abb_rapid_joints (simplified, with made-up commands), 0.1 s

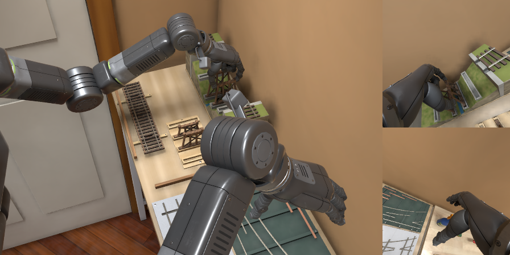R joints 97 34 -73 88 -114 89 -130, 571 -157 361, 0 0 -100, 100 0 0, 96, tips 15 -12 123, 21 106 124, 4 106 125, -13 107 122, -28 104 102. L joints 36 25 -1 84 19 -79 7, 592 389 121, 7 1 -100, -98 -18 -7, 35, tips 15 -12 124, 15 -79 125, 6 -45 63, -10 -43 56, -22 -42 51. Torso joints 383. Base. Camera 365 -481 964, 9 64 -76, 99 -15 -1
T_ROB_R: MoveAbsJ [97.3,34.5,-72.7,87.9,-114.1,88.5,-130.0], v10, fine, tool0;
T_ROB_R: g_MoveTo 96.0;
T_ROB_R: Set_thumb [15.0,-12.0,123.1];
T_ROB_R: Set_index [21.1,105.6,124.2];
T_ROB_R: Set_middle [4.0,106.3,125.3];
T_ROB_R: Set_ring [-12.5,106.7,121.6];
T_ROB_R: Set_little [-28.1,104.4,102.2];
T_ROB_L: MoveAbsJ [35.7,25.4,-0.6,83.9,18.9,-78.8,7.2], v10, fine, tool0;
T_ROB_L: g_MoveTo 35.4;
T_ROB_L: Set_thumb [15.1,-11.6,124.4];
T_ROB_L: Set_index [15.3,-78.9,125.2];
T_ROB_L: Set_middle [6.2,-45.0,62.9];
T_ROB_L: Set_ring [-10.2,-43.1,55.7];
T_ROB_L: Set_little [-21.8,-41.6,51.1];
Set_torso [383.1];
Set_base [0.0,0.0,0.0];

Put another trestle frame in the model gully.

T_ROB_R: Set_thumb [14.9,-12.0,123.1];
T_ROB_L: MoveAbsJ [37.0,25.3,-1.2,82.1,19.1,-80.3,7.0], v80, fine, tool0;
T_ROB_L: g_MoveTo 20.5;
T_ROB_L: Set_thumb [16.6,-30.5,122.3];
T_ROB_L: Set_index [17.0,-60.9,122.1];
T_ROB_L: Set_middle [6.2,-44.5,63.2];
T_ROB_L: Set_ring [-10.6,-42.6,55.9];
T_ROB_L: Set_little [-21.1,-40.7,51.5];
Set_base [-0.2,0.2,0.0];
